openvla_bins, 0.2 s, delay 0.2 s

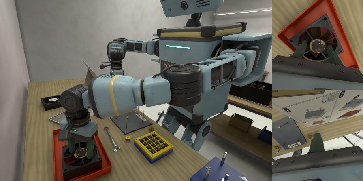R -128 -18 872, -7 94 35, -46 -34 82, 0. L -196 217 488, -8 94 34, -96 -17 24, 62. Base. Camera 432, 8 -94 -34

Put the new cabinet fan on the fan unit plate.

127 124 128 128 133 130 93 128 125 127 128 128 128 143 128 128 128
